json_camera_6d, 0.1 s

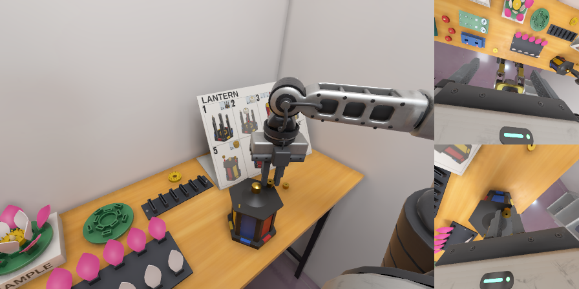R 129 85 493, 0 83 55, 100 1 -2, 19. L -336 -46 93, 0 83 55, 78 -35 52, 110. Base. Camera 482, 0 -83 -55
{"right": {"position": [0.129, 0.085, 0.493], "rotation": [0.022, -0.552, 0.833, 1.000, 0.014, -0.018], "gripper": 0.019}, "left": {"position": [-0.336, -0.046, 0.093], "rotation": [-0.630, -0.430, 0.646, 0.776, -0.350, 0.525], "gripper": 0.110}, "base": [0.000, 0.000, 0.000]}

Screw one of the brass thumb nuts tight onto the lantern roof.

{"right": {"position": [0.129, 0.087, 0.494], "rotation": [0.022, -0.553, 0.833, 1.000, 0.013, -0.018], "gripper": 0.000}, "left": {"position": [-0.336, -0.046, 0.093], "rotation": [-0.630, -0.430, 0.647, 0.776, -0.350, 0.524], "gripper": 0.110}, "base": [0.000, 0.000, 0.000]}
